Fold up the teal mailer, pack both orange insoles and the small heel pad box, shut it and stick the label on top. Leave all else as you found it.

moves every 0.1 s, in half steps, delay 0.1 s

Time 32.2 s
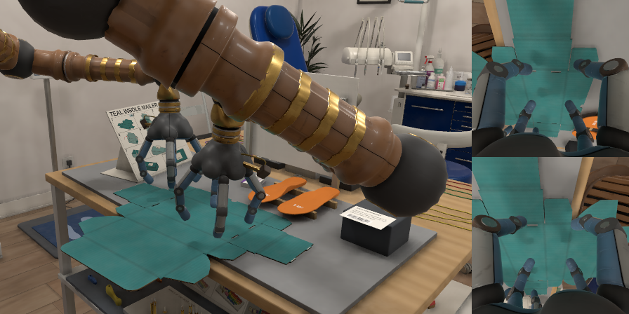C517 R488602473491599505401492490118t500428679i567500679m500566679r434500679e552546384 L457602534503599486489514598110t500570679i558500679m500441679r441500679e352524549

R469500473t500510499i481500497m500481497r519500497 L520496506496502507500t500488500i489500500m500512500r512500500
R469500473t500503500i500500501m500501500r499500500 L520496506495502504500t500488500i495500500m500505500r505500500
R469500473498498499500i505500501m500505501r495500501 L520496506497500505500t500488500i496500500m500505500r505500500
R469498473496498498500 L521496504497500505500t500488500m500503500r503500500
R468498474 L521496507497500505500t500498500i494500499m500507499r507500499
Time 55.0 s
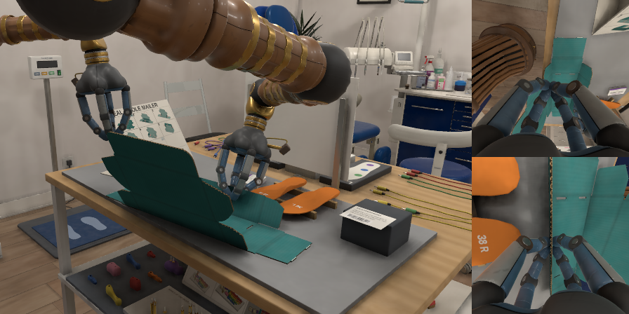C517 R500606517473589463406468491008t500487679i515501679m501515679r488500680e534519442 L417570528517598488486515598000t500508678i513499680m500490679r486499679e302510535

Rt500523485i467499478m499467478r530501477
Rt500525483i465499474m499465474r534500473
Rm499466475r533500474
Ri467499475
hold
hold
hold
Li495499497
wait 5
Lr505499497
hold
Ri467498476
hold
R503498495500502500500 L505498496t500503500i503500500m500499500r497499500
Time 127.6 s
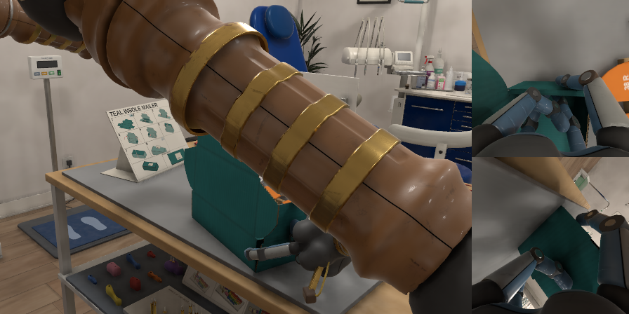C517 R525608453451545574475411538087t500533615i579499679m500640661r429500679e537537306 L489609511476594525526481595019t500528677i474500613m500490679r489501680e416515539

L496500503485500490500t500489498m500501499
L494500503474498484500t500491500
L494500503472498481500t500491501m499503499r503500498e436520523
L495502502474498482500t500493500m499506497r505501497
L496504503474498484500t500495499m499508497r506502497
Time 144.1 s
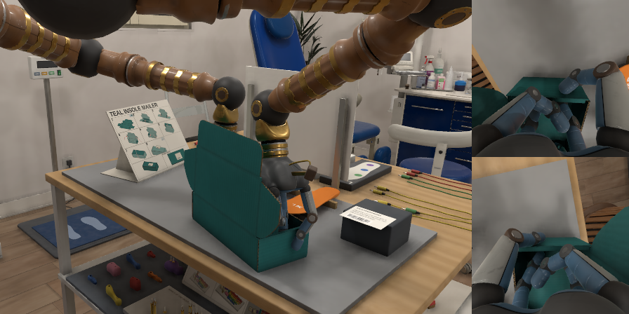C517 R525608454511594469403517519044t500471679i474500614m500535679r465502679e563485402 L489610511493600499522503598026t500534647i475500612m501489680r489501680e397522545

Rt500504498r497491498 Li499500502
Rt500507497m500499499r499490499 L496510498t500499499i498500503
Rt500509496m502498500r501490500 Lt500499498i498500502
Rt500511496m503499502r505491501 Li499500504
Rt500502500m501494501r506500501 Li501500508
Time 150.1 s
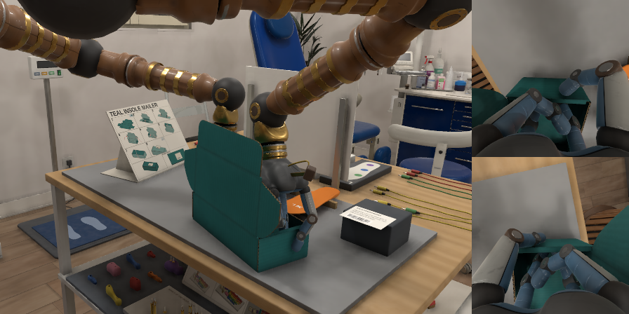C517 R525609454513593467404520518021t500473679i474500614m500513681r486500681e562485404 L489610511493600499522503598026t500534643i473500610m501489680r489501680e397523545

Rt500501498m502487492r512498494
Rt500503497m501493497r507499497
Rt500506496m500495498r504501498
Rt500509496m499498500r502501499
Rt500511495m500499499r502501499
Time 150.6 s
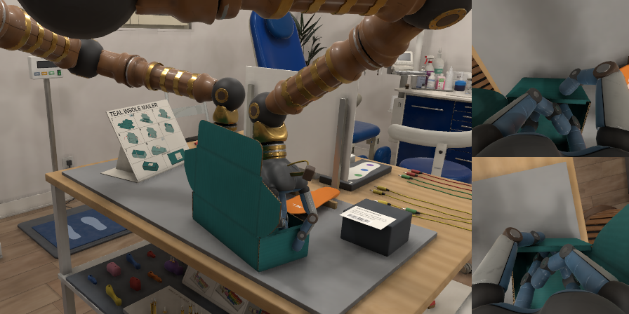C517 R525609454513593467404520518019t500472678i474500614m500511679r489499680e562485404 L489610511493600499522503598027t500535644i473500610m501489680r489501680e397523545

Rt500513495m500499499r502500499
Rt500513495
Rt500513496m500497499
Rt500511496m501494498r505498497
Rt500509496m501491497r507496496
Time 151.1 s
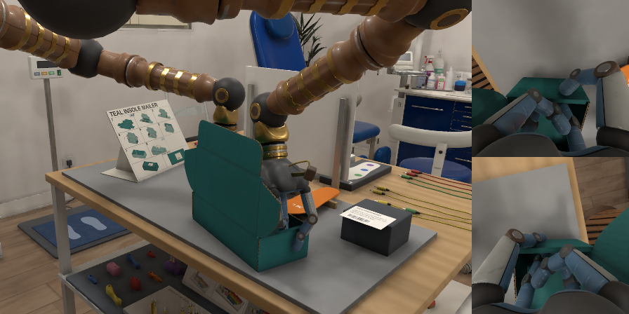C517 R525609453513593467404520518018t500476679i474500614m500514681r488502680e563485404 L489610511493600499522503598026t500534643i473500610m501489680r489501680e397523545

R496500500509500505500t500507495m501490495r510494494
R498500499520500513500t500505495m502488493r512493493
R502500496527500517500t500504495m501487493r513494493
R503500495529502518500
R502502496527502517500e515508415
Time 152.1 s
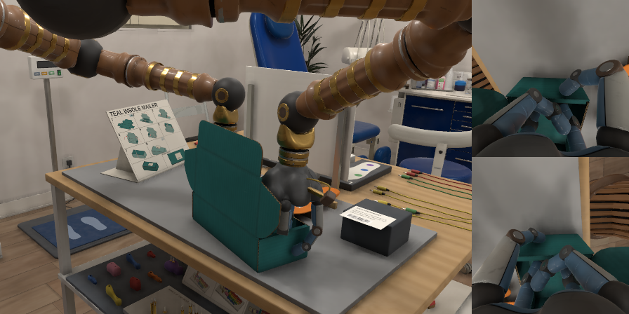C517 R525610453494600497403495523018t500475678i473501608m500512680r489501679e568489374 L489610511493600499522503598027t500535643i473500610m501489680r489501680e397523545

R496522500503498504500i504496512m500497499r502499499
Ri504496512m500496499r502498499
R497518501
hold
hold
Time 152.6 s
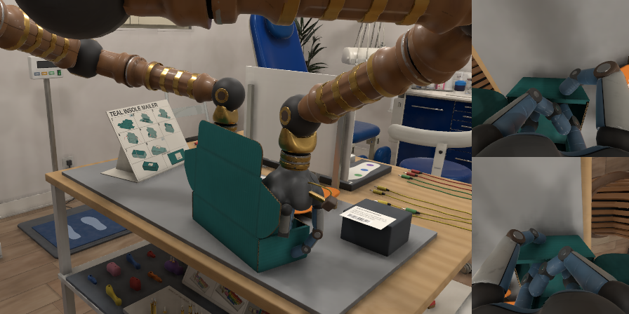C517 R525611453494600498403494523018t500475676i472500605m501512680r489500680e568489373 L489610511493600499522503598027t500535643i473500610m501489680r489501680e397523545

Lt500492508i502500505m499494501r494499501
Li503500508
Li504501511m499494501r494499501
Li504502511m500494501r494500501
Li504503512m500494501r494500501
Li504504511m500494500r494500500
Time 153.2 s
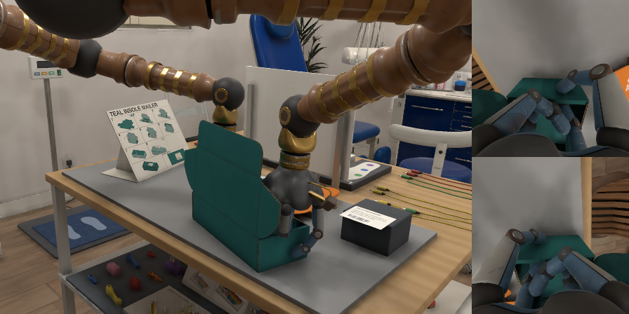C517 R525611453494600498403494523018t500475676i472500605m501512680r489500680e568489373 L489610511493600499522502598031t500530653i472500611m500479681r479500681e397523545

Li504504511m500494500r494500500
hold
hold
hold
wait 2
Rt500506496i503500511m499506501r494500501
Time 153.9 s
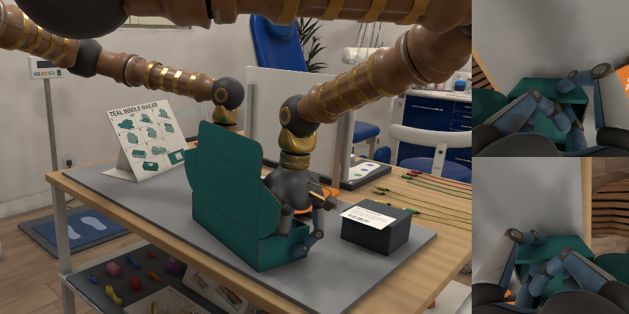C517 R525611453494600498403494523018t500475676i472500605m501512680r489500680e568489373 L489610511493600499522502598036t500530653i472501612m500474681r474500681e397523545

Rt500507495i504499512
Rm499506501r494500501
Rt500503497i504498512m500506500r494500500
Rt500500498i504497512m500506500r494500500
Rt500499498i503496512m500506500r494500500
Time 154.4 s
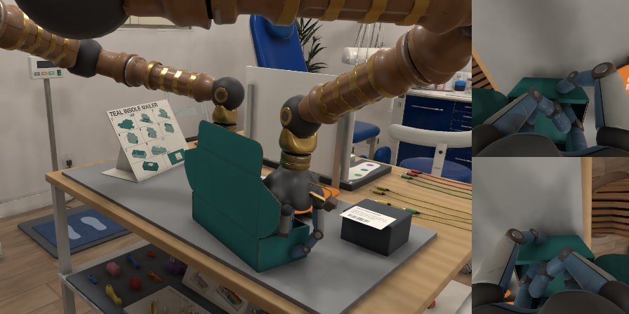C517 R525611453493600498403494523028t500474675i472500604m500521680r480500680e568489372 L489610511493600499522502598036t500530653i472501612m500474681r474500681e397523545

Rt500506496m500506500r494500500
hold
hold
hold
R501508503 L498498499
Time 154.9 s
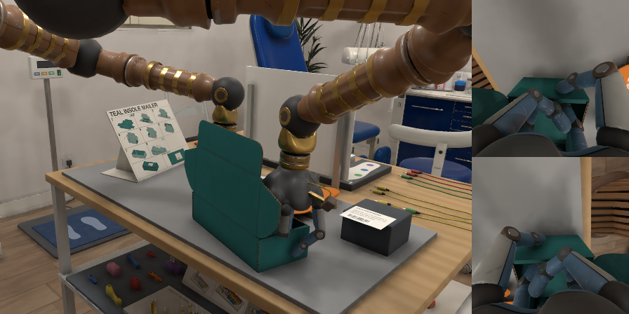C517 R525611453493600498403494523032t500474674i472500604m500526680r475500680e568489373 L489610511493600499522502598035t500529653i472501612m500474681r474500681e397523545

R501498503 L498486499
R501484503 L500468500i501498499m500494500r494500500
R498468499t500501504i503501510m500504499r495500499 L500450500t500497501i500496495
R496454500t500506502i504504510 L498438499t500496503i499496492
R497446501500500500500t500508502i502505507r494500499 L504434502t500496504i500498496m500499498r499500498e512460506
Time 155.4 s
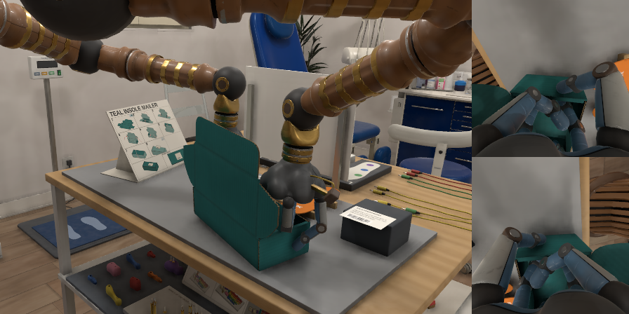C517 R526603454493600498403493523034t500475678i476501617m500529679r472500679e569485371 L490598512493600499522503598039t500527656i474498612m500469681r469500681e396518546

R501442503t500507502i500501500r494500500 L526428516t500496503i500501500m500501498r501500498
R503452506t500503502i498499496r494499500 L536440521t500496502
R502478505t500498501i498498495 L523470512t500496503
Rt500493498i499499496r500499500 Lt500496502
Rt500491499r503500501 Lt500496502r499502500
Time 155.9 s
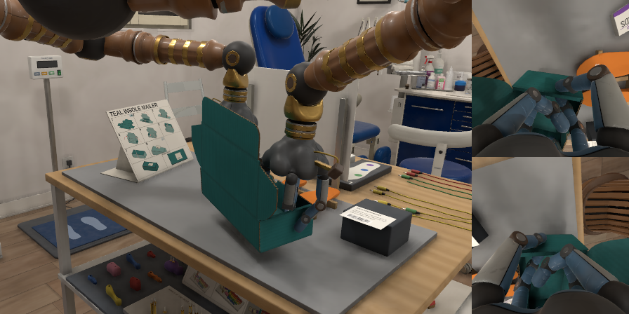C517 R527596454493600498403493523039t500471681i474500614m500530679r466499679e568480369 L495589515493600498522503597035t500525663i474500612m500470679r471499679e400511547

R496498500t500491499 Lt500495501i500500501r498503500
R508482506t500494498r503501500 L499494502t500495502r497504501
R530454520502500501500t500502496 L504490505
R537446524t500508497 L507488504502500501500t500497502r499500501
R520468513t500508500 Lt500498501r501498500
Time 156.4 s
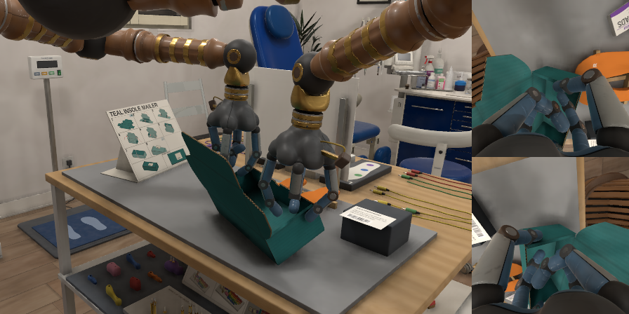C517 R533587458492600499403492523040t500470677i474500613m500530679r470500679e568476368 L496587515493600499522503597029t500519666i474500613m500470679r468502680e401510546

Lt500499500
R496500500501500498500 Lr502498499
hold
hold
L497498501
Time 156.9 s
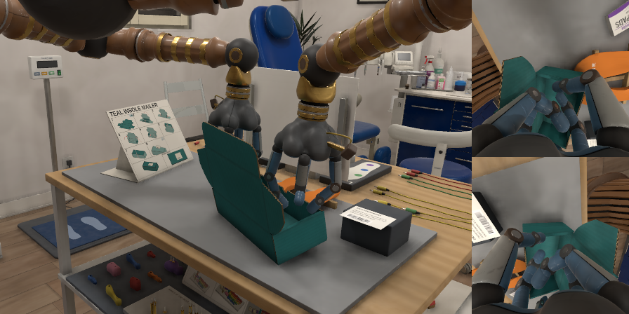C517 R532587458492600499403493523037t500473678i474500613m500530679r470500679e568476368 L496587515493600499522502597028t500518665i474500613m500470679r470500679e402510546

R500500500
L497500501
L497500501
hold
hold
R525488495 L530488507
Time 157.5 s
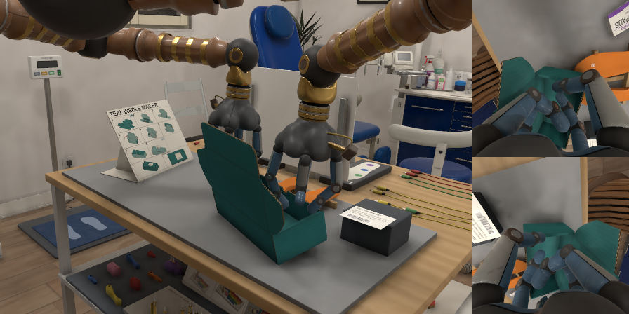C517 R533587458492600499403493523037t500473678i474500613m500530679r470500679e568476368 L496587516493600499522502597028t500518665i474500613m500470679r470500679e402510546

R556478493 L564480515
R570476491 L578476516
R563480492e499492481 L571478515
R536486496 L543484509
R509492500
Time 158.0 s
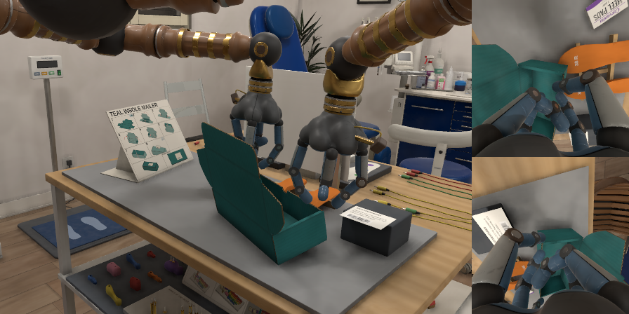C517 R548583457492600499403492523037t500473678i474500613m500530679r470500679e567473361 L514582519492600499522503597028t500518666i474500613m500470679r470500679e416507540

hold
hold
R499498484506502501500t500496501i514500532m500501500r499500500 L503502490503502495500t500517512i515500534m500502500r502500500
R502500470512502504500t500491501i557500564m500507500r494500500 L511504479504502488500t500514513i554500566
R502498462513504505500t500486501i563500559m500512500r488500500 L512504472505502487500t500507510e497502501
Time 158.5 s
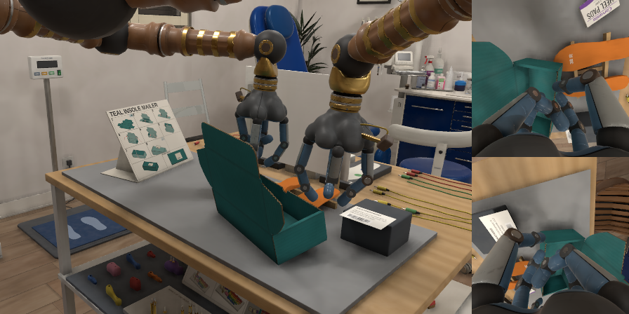C517 R548582455492600502403491523040t500471679i479500630m500530679r469500679e567474355 L514583518495600500523501597036t500527672i479500631m500471679r471500679e416508540

R499498463513504505500t500486500i556500534m500513500r487500500 L510502476506504488500t500505502i538500532m500505498r505500498
R500498466513504505500i531500510 L508502480506504488500t500494497i503500502m500515493r516500493
R500500466513504505500 L507506479505504487500t500497501i505500502m500499500r500500501
R500500466513504505500e485514434 L509506478505504487500t500493498i494500497m500506497r506500497
R500498466514504503500 L510504476505504487500t500488495i485500492m500514492r514500492
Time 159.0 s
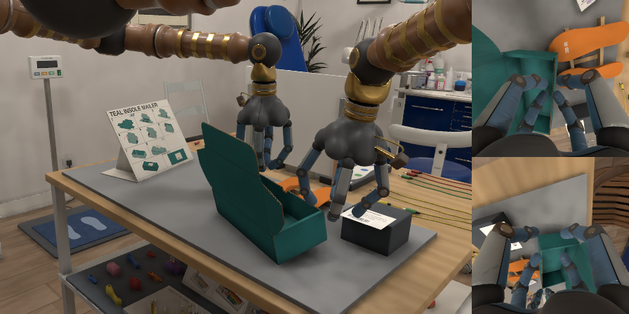C517 R549582446488598515405484525069t500455679i544500679m500544679r456500679e563477335 L518584512507600505526493596030t500528678i522500676m500479676r479500676e414508541

R501498464513504505500 L510502476506504488500t500500501i506500502m500494502r494500502
R501498464513504505500 L510504476506502488500
R501500464513504505500 L509504475505502487500
R501500469512502504500 L508504477505504487500m500494503
R499498481508502502500 L505502487
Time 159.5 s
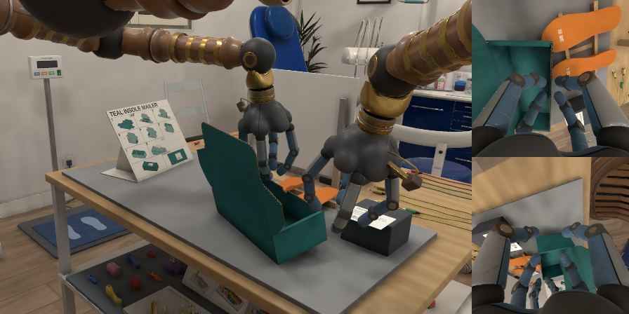C517 R549582437485595528406477526069t500455679i545500679m500544679r456500679e556482317 L522586506519598510527485595034t500527678i527500678m500473678r474500678e413511541

L500500496
hold
hold
L501520503
L507542504e509520491
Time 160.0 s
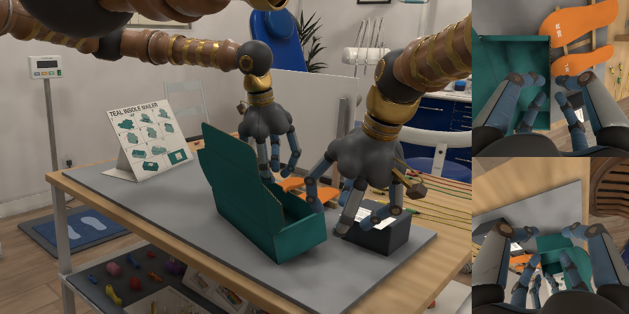C517 R549582435484594530406476526069t500455679i545500679m500544679r456500679e555483315 L523586505521597511528483595036t500527679i528500678m500472679r473500679e414512540

L509552505e510524489
L508546506e508526489
L503530504e504516493
hold
hold
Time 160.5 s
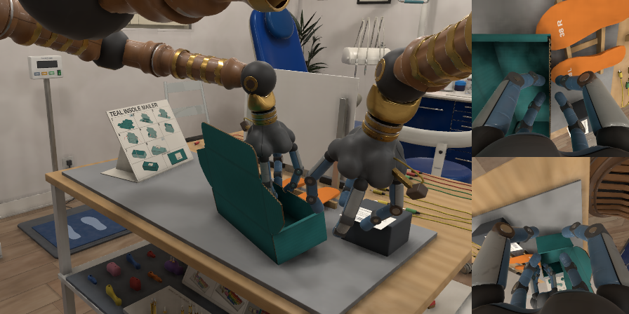C517 R549582435484594530406476526069t500455679i545500679m500544679r456500679e555483315 L525598506520597511528484595036t500527679i528500678m500472679r473500679e415516539

R496498498 L496496498501500498500
hold
Lt500498500i498500500m500503499r502500500
L497498501t500495500i496500500m500506499r505500500
Lm500505500
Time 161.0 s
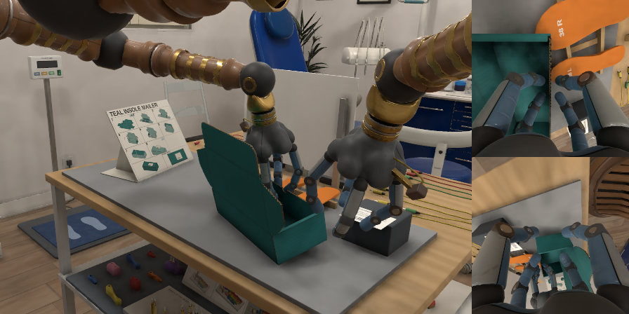C517 R549582435484594530406476526069t500455679i545500679m500544679r456500679e555483315 L525598506521597511528483594032t500525679i526500679m500474679r474500679e415516539

Lt500495500i496500500m500504500r505500500
Lt500495500i496500500m500504500r505500500
Li496500500m500505500r505500500
Lt500495500i496500500m500505500r505500500
Lt500495500i495500500m500505500r505500500
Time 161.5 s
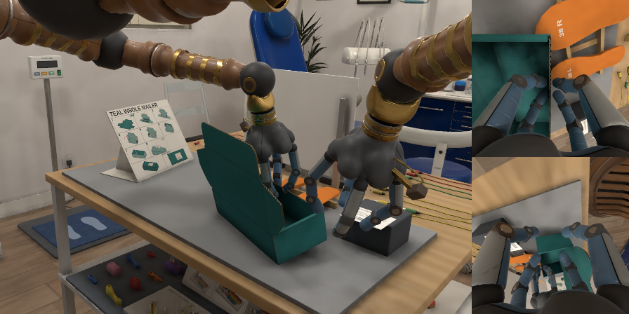C517 R549582435484594530406476526069t500455679i545500679m500544679r456500679e555483315 L525598506521597511528483594018t500518679i521500679m500481679r481500679e415516539

Lt500495500i495500500m500505500r505500500
Lt500495500i495500500m500505500r506500500
Lt500495500i495500500m500505500r506500500
Lt500500499i495500500m500501500r506500500
Lt500501499i497500500m500500499r501500499
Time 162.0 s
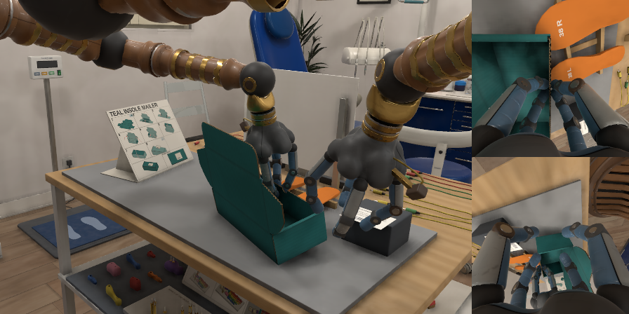C517 R549582435484594530406476526069t500455679i545500679m500544679r456500679e555483315 L525597506521597511528483594009t500513680i515499680m500485680r487500681e415516539

Lt500489494i487501492m500515491r515500491
Lt500480489i475501483m499528482r527500481
Lt500478486i470501478m499532478r532500477
Lt500483490i477501484m499525484r526500482
hold
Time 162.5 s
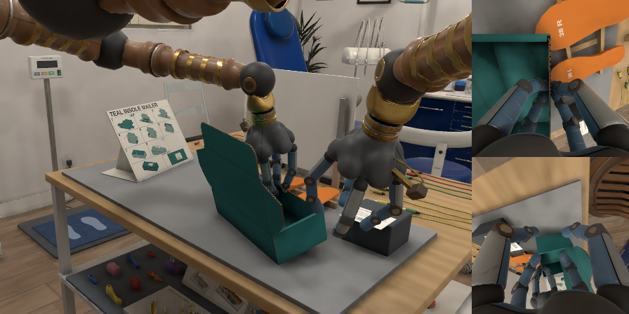C517 R549582435484594530406476526069t500455679i545500679m500544679r456500679e555483315 L525598506521597511528483594003t500510678i512499678m501488678r489500679e415516539

Lr525500483
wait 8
Lt500483489m497524484
hold
hold
L484496492501498498500
L471494482502496496500
L464496479502494496500
L465500480500494500500
L468504483495494504500
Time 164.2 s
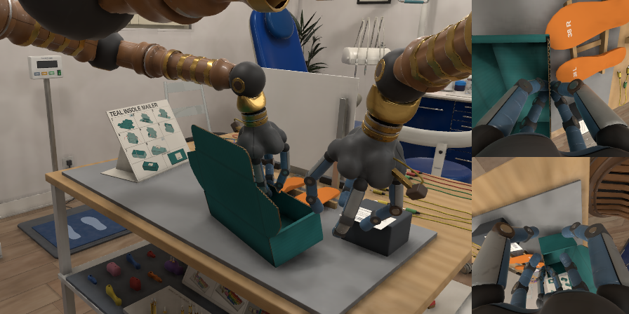C517 R549582435484594530406476526069t500455679i545500679m500544679r456500679e555483315 L519597502523597513524481595003t500510678i512499678m501488678r489500679e411517540

L473508486494494508500t500480487i475502483m497528482r528500480
L480512487494494512500
L486512493493496514500
L489512494492496511500m497527481
L488512496492496511500t500482489i478502486m497524484r525500483
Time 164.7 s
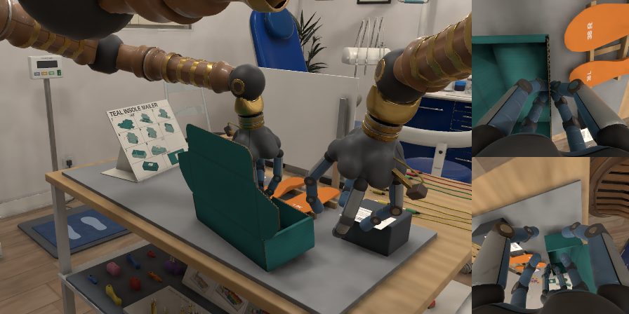C517 R549582435484594530406476526069t500455679i545500679m500544679r456500679e555483315 L514601499511599507520491598003t500510678i512499678m501488678r489500679e412520539

L488512496492498511500
L489512494492498511500
L489512494492496511500
L489512494493498510500e516502490
L492506498496498507500
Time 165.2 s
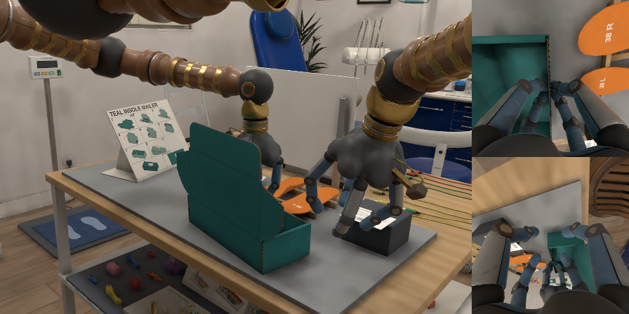C517 R549582435484594530406476526069t500455679i545500679m500544679r456500679e555483315 L511605498501600500518500598003t500510678i512499678m501488678r489500679e414521537

hold
L496498498500500500500
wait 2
L497498501
Lt500490494i489501493m498513492r513500492
Lt500501500i499500500m500501500r501500500
Li501500500m500499500r499500500
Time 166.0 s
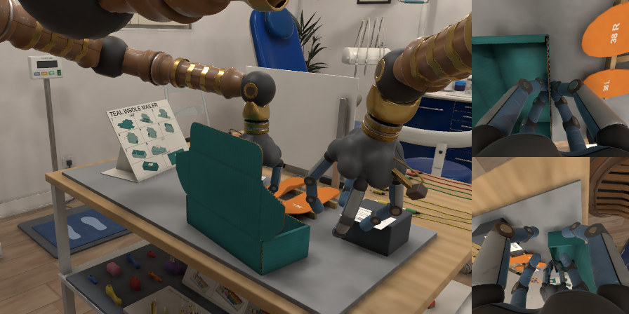C517 R549582435484594530406476526069t500455679i545500679m500544679r456500679e555483315 L511605498500600500518500598004t500511678i513499678m501488679r489500679e415521537

Lt500501500i501500500m500499500r499500500
Lt500501499i502500499m500498499r498500499
Lt500502499i502501499m499498499r498500499
Lt500509499i509501499m499491499r491499499
Lt500516500i515502500m499485500r486499500
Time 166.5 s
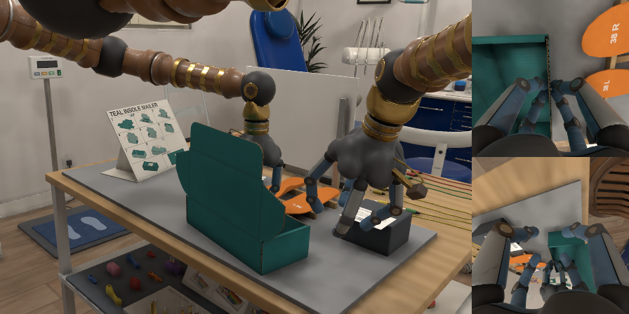C517 R549582435484594530406476526069t500455679i545500679m500544679r456500679e555483315 L511605498500600500518500598017t500518678i519499678m501482678r483500678e415521537

Lt500513501i512501501m499488501
Lt500507501i506501501m499493501
Li501500501
hold
Lt500499500
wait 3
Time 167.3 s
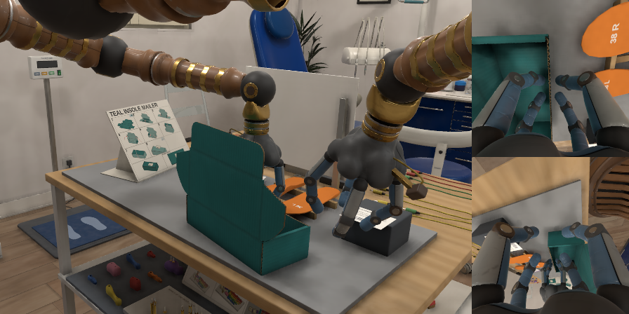C517 R549582435484594530406476526069t500455679i545500679m500544679r456500679e555483315 L511605498500600500518500598036t500527679i528500679m500472679r472500679e415521537

L498486499
L497462501
L497446501
L496442500
L496454498
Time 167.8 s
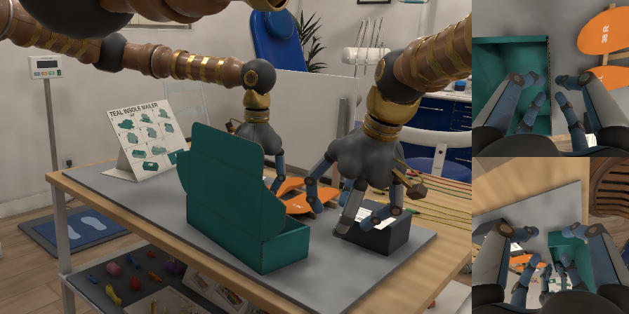C517 R549582435484594530406476526069t500455679i545500679m500544679r456500679e555483315 L511593498501600500518500598036t500527679i528500679m500472679r472500679e415517539

L497478501
hold
hold
hold
R496498503 L496498500
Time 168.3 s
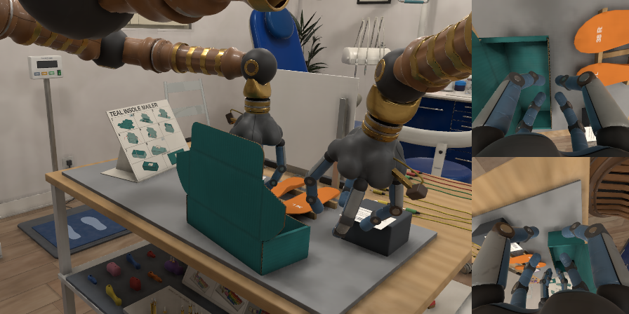C517 R549582435484594530406476526069t500455679i545500679m500544679r456500679e555483315 L511592498500600500518500598036t500527679i528500679m500472679r472500679e415516539

R495498506500498500500 L491498504500498500500 B500500497
R491498513500496500500 L485498510e493496505 B501500494
R490498519500496500500 L480498512500496500500e486496509 B501500491
R486498527500496500500 L476498517500494500500e478500511 B502500488
R484498530500494500500 L470500523500494500500e473502513 B502500485
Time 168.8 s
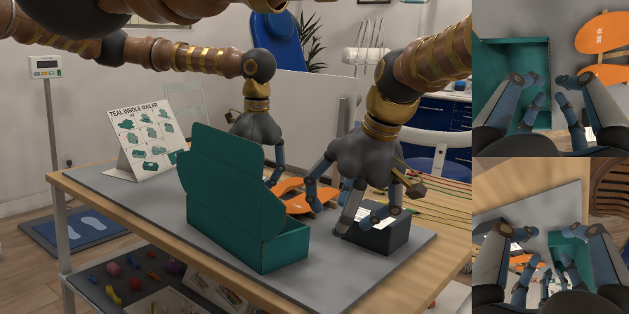C517 R549582436484594530406476526069t500455679i545500679m500544679r456500679e556484315 L511592498500600500517500598036t500527679i528500679m500472679r472500679e415515541

R484498535500492500500 L466500525500492500500 B502500483
R481498540500492500500e522506545 L464500526500492500500 B502500481
R479498541501492498500e521504550 L460498529500492500500 B503500479
R478498543501490498500e521506550 L456498531500490500500 B503500478
R476498546500490500500e523508555 L456498531500490500500 B503500478
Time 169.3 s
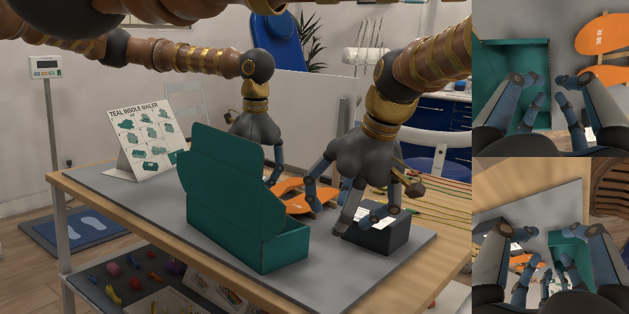C517 R549582437484594530406476525069t500455679i545500679m500544679r456500679e557484316 L510592499501600500517500599036t500527679i528500679m500472679r472500679e416516546

R476498546500490500500e522510552 L458498532500492500500 B503500478
R479498545500492500500e521510547 L458498532500492500500 B502500478
R480498543500492500500e520512549 L459498531499490502500 B502500478
R479496541500492500500e519508546 L461496527499490502500 B503500480
R479498536500492500500e517506541 L464500526500492500500 B503500482
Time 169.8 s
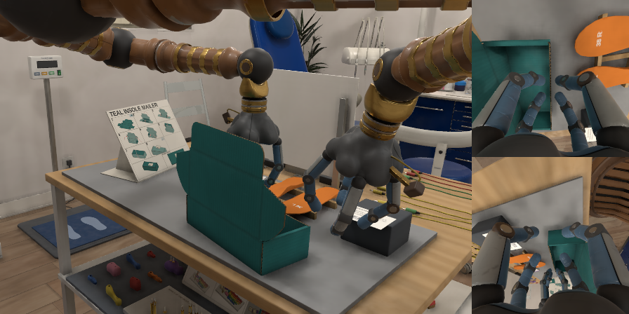C517 R549582438483594530406476525069t500455679i545500679m500544679r456500679e557486316 L510592499501600500516500599036t500527679i528500679m500472679r472500679e418516551

R482498534500492500500e515506540 L469500524500494500500 B502499484
R485498528501494498500e512506529 L474500520502494501500 B501499486
R489498521501496498500e510506528 L477498513 B501500489
R490498515e509504523 L483496511500498500500 B501501491
R492498511500498500500 L488498510 B501500494
